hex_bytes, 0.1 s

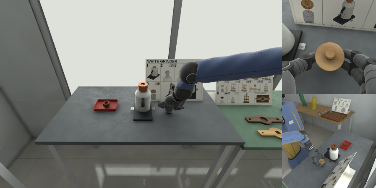R 176 526 673, -4 79 61, 100 1 4, 53, tips 0 -38 177, 15 37 178, -15 38 178. Base. Camera 584, 0 54 84, 100 0 0

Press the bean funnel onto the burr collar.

80D7FF7F2800800800C6B80088F7C08007927D88007917D8800800800
